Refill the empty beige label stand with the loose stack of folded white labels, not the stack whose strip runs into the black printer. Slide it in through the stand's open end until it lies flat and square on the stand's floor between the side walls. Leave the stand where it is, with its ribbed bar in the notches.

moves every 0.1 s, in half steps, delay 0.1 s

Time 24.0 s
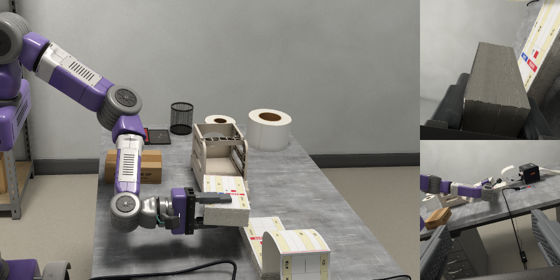C525 R324606414598507520519511402094e254541444 L521645464598502520501599485048e447610517

L547504523503478500500
L532502517503484500500
L516496510
L505494503504498499500
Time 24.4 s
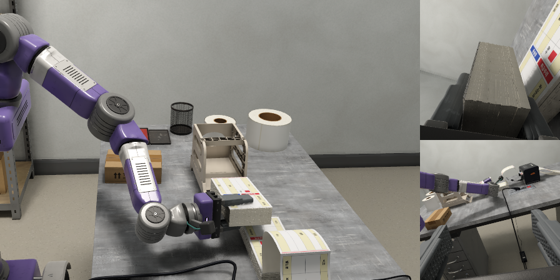C525 R324606414598507520519511402094e254541444 L532648469593503537503599484048e444610505

hold
hold
hold
hold
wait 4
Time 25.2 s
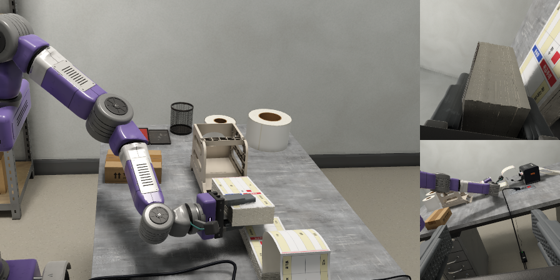C525 R324606414598507520519511402094e254542444 L533647470593503538503599484048e444610504

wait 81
L496494514
L493494529
L493494545e509506555
L491498549506500498500
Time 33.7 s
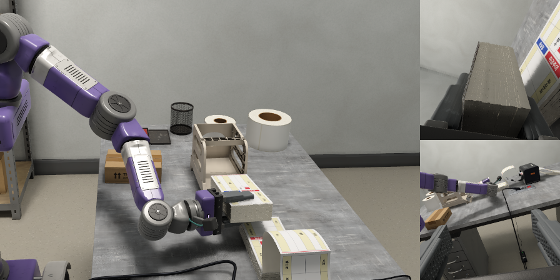C525 R324606414598507520519511402094e254542444 L532647473593503537503599484048e445610508

L488502554
L488502554
L489500556507500499500
L489500553
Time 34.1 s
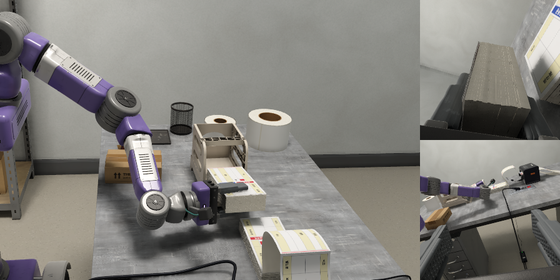C525 R324606414598507520519511402094e254542444 L530648485593502537504599485048e446611521

L488502551506500501500
L488504551506498501500
L489504550508498501500
L490504547
